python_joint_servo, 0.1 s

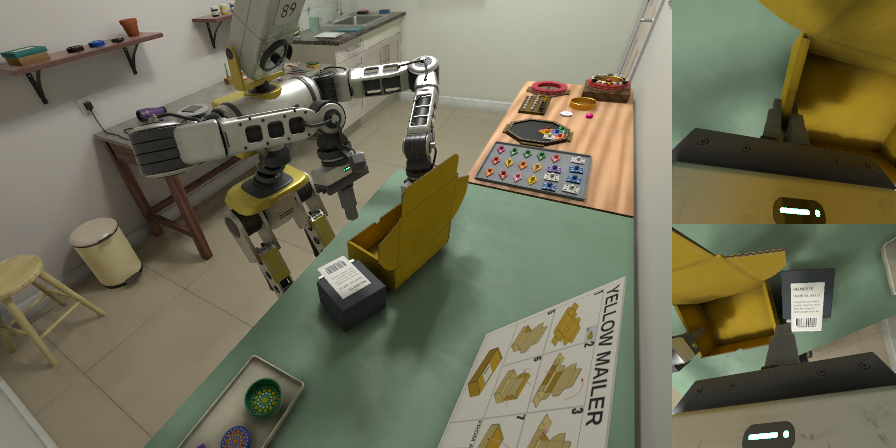R joints 116 34 -103 107 97 -82 74, 450 -111 222, 24 -1 -97, -5 -100 0, 0. L joints 98 37 -113 102 84 -67 64, 474 148 62, 17 -1 -99, -4 -100 0, 9. Torso joints 396. Base. Camera 875 -536 672, -59 52 -62, 72 69 -10
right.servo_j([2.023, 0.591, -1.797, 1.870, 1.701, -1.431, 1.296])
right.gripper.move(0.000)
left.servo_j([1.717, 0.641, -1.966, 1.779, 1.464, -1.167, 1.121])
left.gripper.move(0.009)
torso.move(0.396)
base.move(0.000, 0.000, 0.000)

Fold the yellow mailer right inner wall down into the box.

right.servo_j([2.023, 0.591, -1.796, 1.869, 1.702, -1.432, 1.293])
left.servo_j([1.693, 0.643, -1.973, 1.778, 1.434, -1.141, 1.124])
left.gripper.move(0.000)
